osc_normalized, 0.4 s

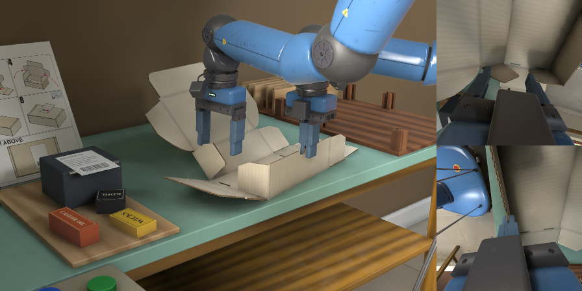R 443 -47 65, -1 1 -100, 100 1 -1, 2. L 570 90 87, 3 0 -100, -100 0 -3, 77. Base. Camera -181 964 466, 62 -72 -32, -76 -65 0

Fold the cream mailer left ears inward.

[0.000, 0.000, 0.000, 0.000, 0.000, 0.000, 0.99, -0.173, -0.005, 0.016, -0.006, 0.103, 0.001, -0.62, 0.000, 0.000, 0.000]
